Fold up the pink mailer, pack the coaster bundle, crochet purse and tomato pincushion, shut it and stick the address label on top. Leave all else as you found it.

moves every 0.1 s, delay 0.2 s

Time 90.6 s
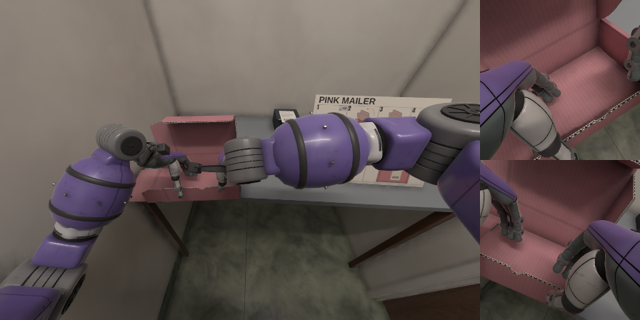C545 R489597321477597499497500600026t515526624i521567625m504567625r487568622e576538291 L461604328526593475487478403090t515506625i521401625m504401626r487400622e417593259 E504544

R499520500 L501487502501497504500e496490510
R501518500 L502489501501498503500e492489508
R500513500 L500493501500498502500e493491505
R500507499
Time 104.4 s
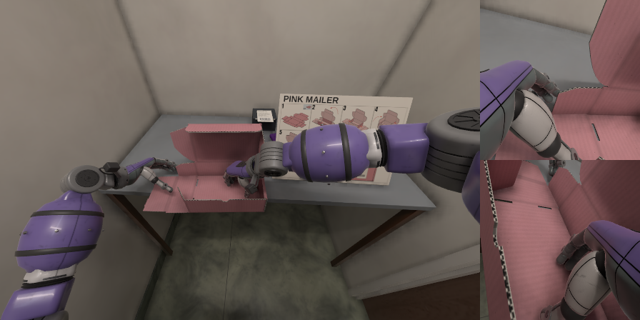C544 R501618332500600500425499566062t514506624i521584625m504583625r487585622e582539290 L445610339574567505510497401090t515506625i521401625m504401626r487400622e417601242 E504544

Rt501508500i500498500m500501500 L505500491500509501500
Rt501509500m499500500 L504501477500503500500
L505501472500499500500
Rt501507500i500498500 L507501477499497499500
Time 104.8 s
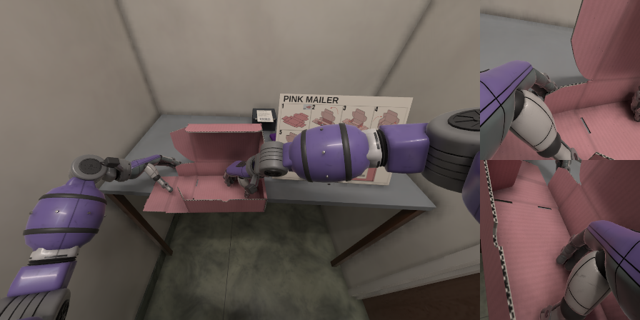C544 R501618332499600501425499566062t514506624i521583625m504582625r487585622e582539289 L447610337573568490490497401090t515506625i521400625m504401626r487400622e415598247 E504544

Rt501506501i500499501m500501501 L510501491499495499500
Rt501505501 L513502504500494499500i501503501
L523502507500495499500
R504519498 L531501505i501502501
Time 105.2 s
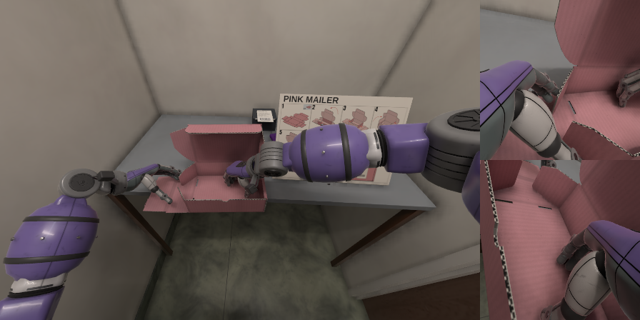C544 R501618332499600500425499566062t514506624i521584625m504583625r487585622e582539290 L450610328573568494495497400091t515506625i521399625m504401626r487400622e415601237 E504544

Rt501508500i500498500m500501500 L536501503499499500500
Rt501510500i500497500m501500500 L539501503e520508505
L542501501500501500500t503499500e523509505
L538501501500501500500t504500500
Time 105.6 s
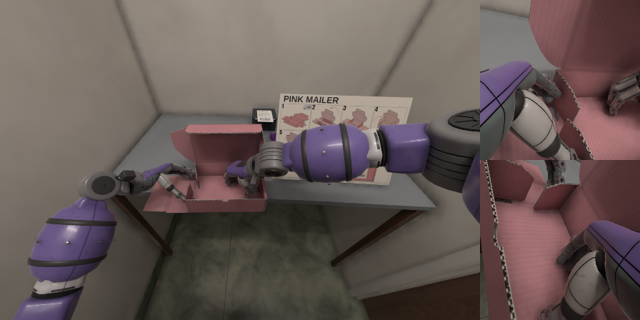C544 R501618332499600501425499566062t514506624i520583625m504582625r487585622e582539290 L462610330574567497500496400091t512507624i521401626m504401626r487400622e421604237 E504544

Rt501508500i500498500 L509500502497500500500i501499500
Rt501507500 L479497503495499500500t502501500i500499500
Rt501506500i500498500 L468488503t501502499
Rt501505500i500499500m500501500 L470479502501500500500i499499499
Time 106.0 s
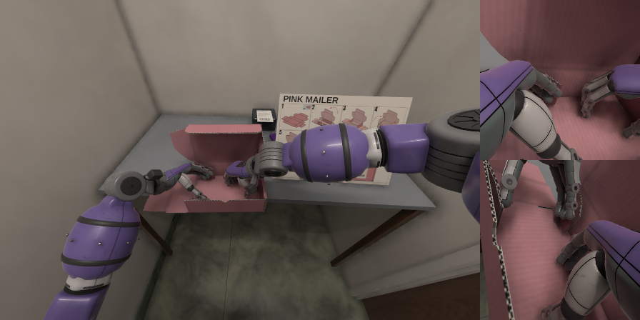C544 R501618332499600500425499566062t514507624i521584625m504583625r487585622e582539290 L474610330574567496499495400088t515504625i522402626m504402626r487400622e427606239 E504544

Rt501505501 L472475501503500500500i499498499
L474478500503500500500
Rt501504501 L484487501502501500500t499500501i500499500
Ri500500501
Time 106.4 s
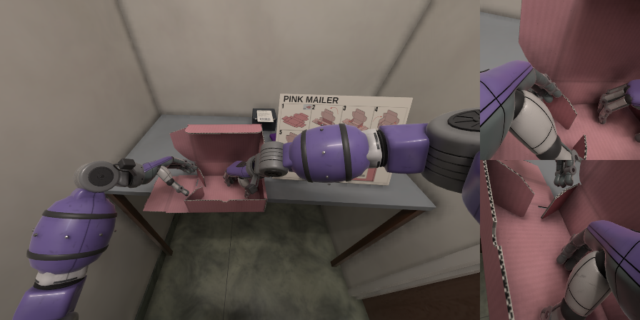C544 R501618332499600500425499566062t514506624i521584625m504583624r487585622e582539289 L461602330574567496500495400090t516506624i521402625m504401626r487400622e419602241 E504544

Rt501505501i500499501
Rt501506501
Rt501507500i500498500
Rt501511500i500496500m500498500
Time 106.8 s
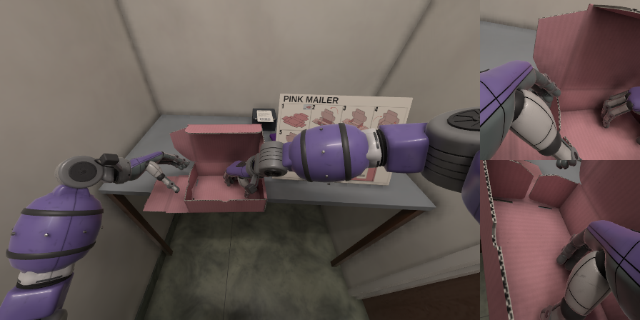C544 R501618332499600500425499566062t514506624i521584625m504583624r487585622e582539290 L457598330574567497499497400091t515506625i521400625m504401626r487400622e416600241 E504544

Rt502514500i500494500 L500502503
Rt502513500i500495500
Rt501511500i500496500 L500502503
Rt501509500
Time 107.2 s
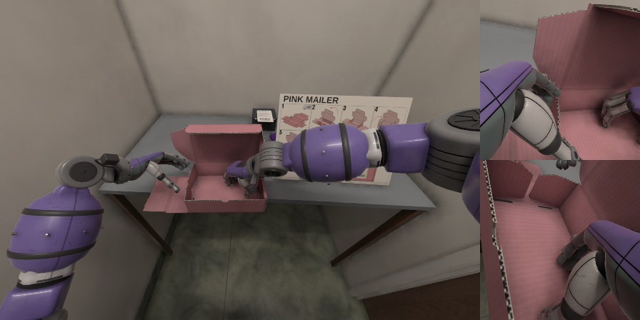C544 R501618332500600500425499566062t514506624i521584625m504583625r487585622e582539290 L457598330574567497499497400090t515506625i521400625m504401626r487400622e416600241 E504544

Rt501508500i500497500m500500501
Rt501507501i500498501
Rt501506501i500499501 L495500497503500501500t500497500i500505500m500504500r500504500
Rt501505501 L487499490510500502500t500492500
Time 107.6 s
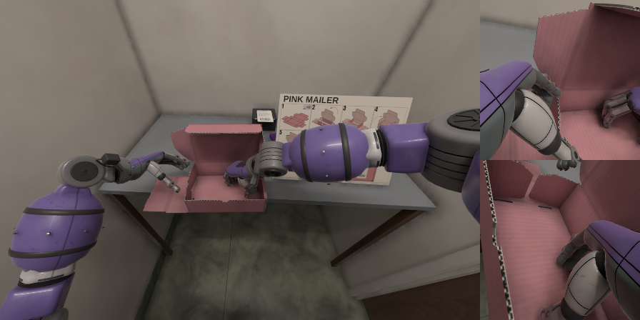C544 R501618332500600500425499566062t514506624i521584625m504583624r487585622e582539290 L457598330574567497499496400090t515506625i521400625m504401626r487400622e417600241 E504544

Rt501506500 L481498486514501503500i500504500m500504500r500504500
Rt501509500i500497500 L480498485515501503500t500498499i500504500m500505500r500504500
Rt501510500m500499500 L480498485516501503500t500499499r500504500
L480498485516501504500t500492501i500506501
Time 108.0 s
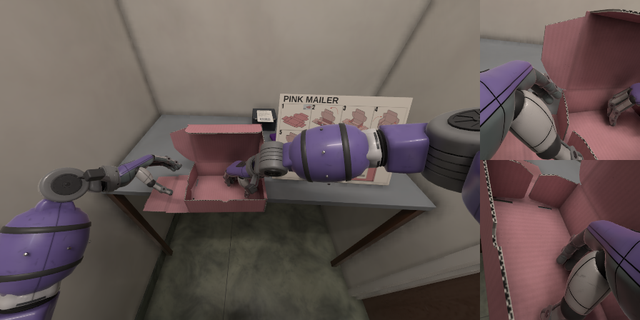C544 R501618332499600501425499566062t514506624i521583625m504583625r487585622e582539290 L451597326572569507498512401078t515498625i521406626m504405626r487405622e416601234 E504544

Rt501508500i500498500m499500500 L479499485516501504500t499499500i500501500
Rt501507500 L481499485515501503500e510504476
Rt501506500i500499500 L480499485515501503500e512504478
Rt501505501m500501501 L481499485515502503500
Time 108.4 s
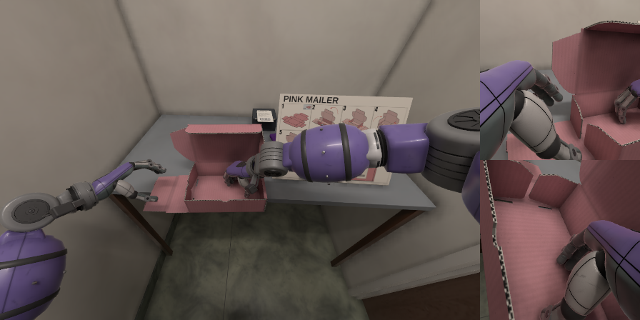C544 R501618332499600500425499566062t514506624i520584625m504583625r487585622e582539290 L442596319568569524496536407071t515495625i521410626m504409626r487408622e417603221 E504544

L484503488515501504500
L491510492515498505500
Rt501504501i501500501 L496516495516496507500
Rt501506501i501499501 L498517496516496507500
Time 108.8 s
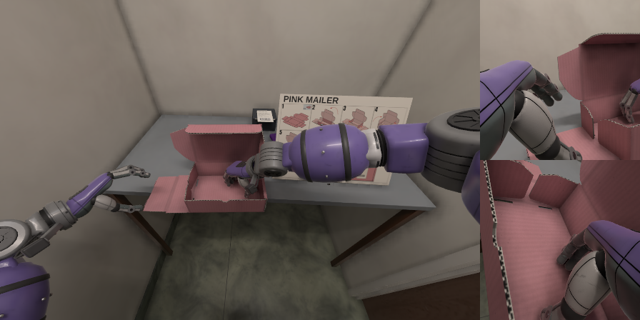C544 R501618332500600500425500566062t514506624i520584625m504583625r487585622e582539290 L434596313564566540492557418074t515498625i521409626m504409626r487408622e422604212 E504544

Rt501507500i500498500m500500501 L498514498512497506500e518503490
Rt501510500i500496500m500499500 L499507500506498503500e506500494
Rt501513500i500495500
Rt501512500
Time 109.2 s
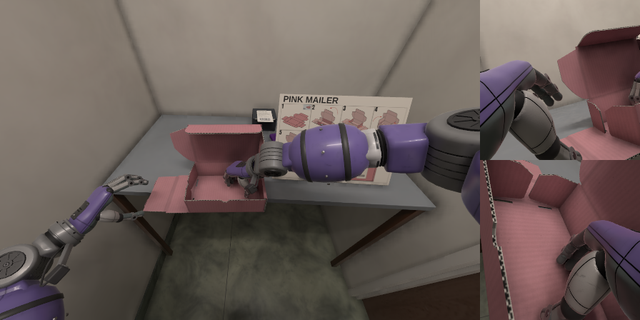C544 R501618332500600500425499566062t514506624i521584625m504583625r487585622e582539290 L433602311556561556491572431074t515498625i521409626m504409626r487408622e433607206 E504544

Rt501510500i500497500
Rt501509500
Rt501508500i500498500m500500501 L500503501501500500500
Rt501506500 L499508499507499503500e503499493
Ri500499501m500501501 L498514497513497506500e506498488
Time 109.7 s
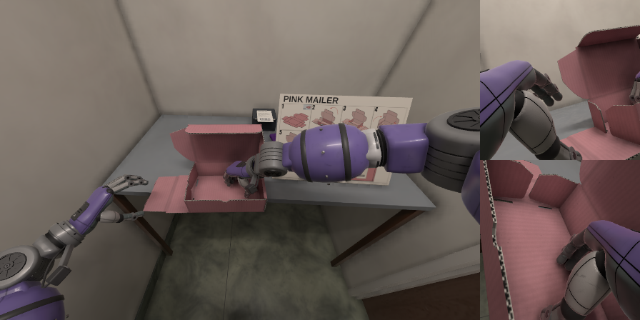C544 R501618332500600500425499566062t514506624i521584625m504583625r487585622e582539290 L433602311556561557491572431074t515498625i521409626m504409626r487408622e433607205 E504544

Rt501505501 L497517496515496507500e513500490
L497520498515496506500e514502495
L499529504510498504500e504501500
L501537511505499502500e494500505
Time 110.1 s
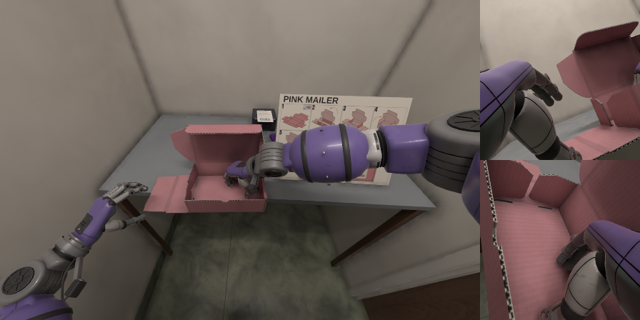C544 R501618332499600501425499566062t514506624i521584625m504583625r487585622e582539290 L432607310548553570487583446074t515498624i521409626m504409626r487408622e437607202 E504544

Rt501507500i500498500 L501526520502499501500e490502514
Rt501509500i500497500m500499500 L501510525
Rt501510500 L501498519
Rt501509500 L501492509
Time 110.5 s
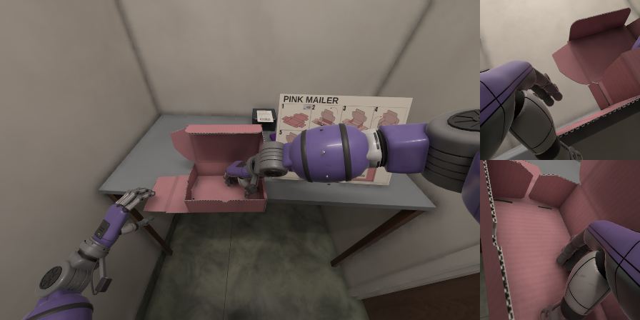C544 R501618332499600501425499566062t514506624i521583625m504583625r487585622e582539290 L432618316546548575486587453074t515498624i521409626m504409626r487408622e436608205 E504544

Rt501508500i500498500m500500501 L500485502
Rt501506500i500499500m500501500 L499479501499500500500
L499480502496500497500
Rt501505501 L499484504494500494500
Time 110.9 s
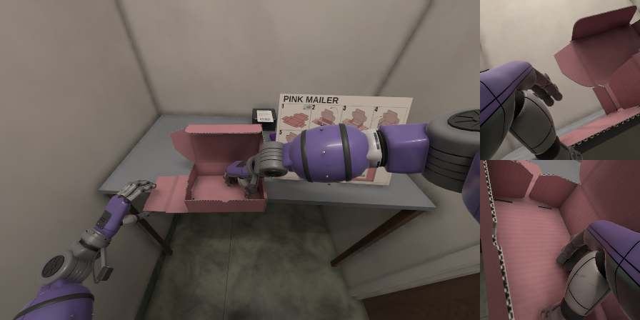C544 R501618332499600501425499566062t514506624i521584625m504583625r487585622e582539290 L432613319546549575486587452074t515498624i521409626m504409626r487408622e434608207 E504544

L500485505493500493500t501499500
Rt501504501i500499501 L500485506492500493500
L501486506491500491500
Rt501505501 L501485506489501489500t500498500
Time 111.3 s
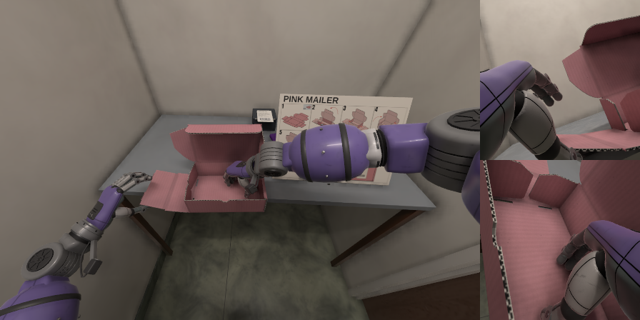C544 R501618332500600500425500566062t514506624i521584625m504583624r487585622e582539290 L432605320550551570493583444075t515499624i521409626m504409626r487408622e428605205 E504544

Rt501508500i500498500 L502485506489501488500e470484499
Rt501510500i500497500m500499500 L503486506489500489500e470483500
Rt501512500i500496500m500498500 L504488507488499489500t501497500e469481501
Rt501511500 L506489507487499489500
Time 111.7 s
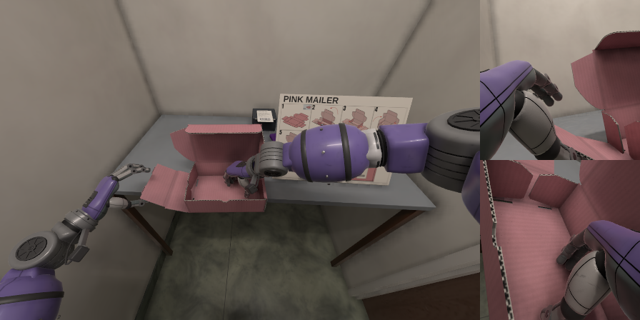C544 R501618332499600500425499566062t514506624i521583625m504583625r487585622e582539290 L433599321559553561505573432075t514499624i521409626m504409626r487408622e417600205 E504544

Rt501509500i500497500m500499500 L507490507487498489500
Rt501508500i500498500 L507491508487498489500
Rt501507501m500500501 L508493507487497489500e464463511
Rt501505501i500499501 L509495506487497490500e476473511
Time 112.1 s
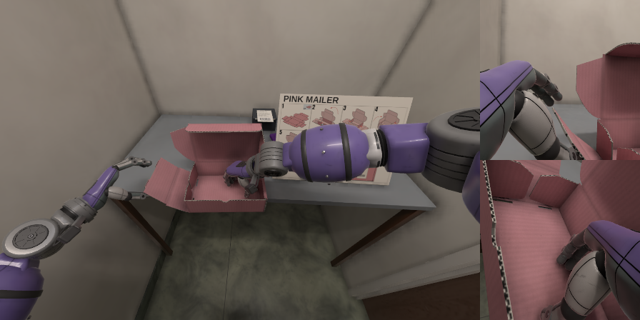C544 R501618332499600500425499566062t514506624i521584625m504583624r487585622e582539290 L436594324566554552517557420074t514497624i521409626m504409626r487408622e402589206 E504544

L510495506488497490500t502499501e498499508
L510495506487496489500e514520506
Rt501508500i500498500 L511497507486495490500e520526508
L512498507486495492500
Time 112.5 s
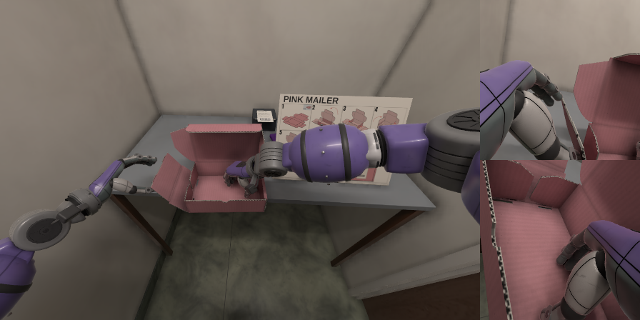C544 R501618332499600501425499566062t514506624i520583625m504583625r487585622e582539290 L440591325572552545528538412073t514497624i521409626m504409626r487408622e393580211 E504544

Rt501509500 L513499507487496493500
Rt501508500 L514499507487496492500
Rt501507500i500499500 L514500507487496494500t502500500
Rt501506500 L516502507486496495500
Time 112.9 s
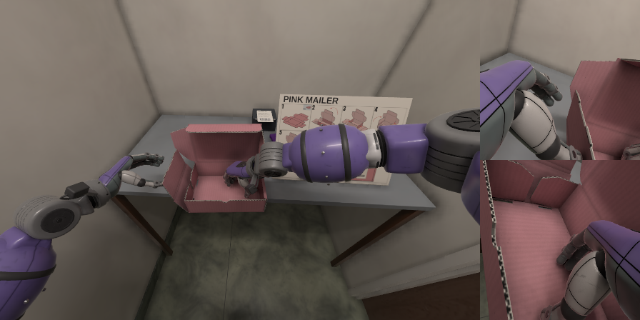C544 R501618332499600501425499566062t514506624i521583625m504583625r487585622e582539290 L446590327576552539537515408073t515497625i521409626m504409626r487408622e400590215 E504544

Rt501505501 L516503508486496496500
L516503508487496497500
Ri500500501m500501501 L515504507487495497500t501501500
R504519498t501504501 L515506506487495497500
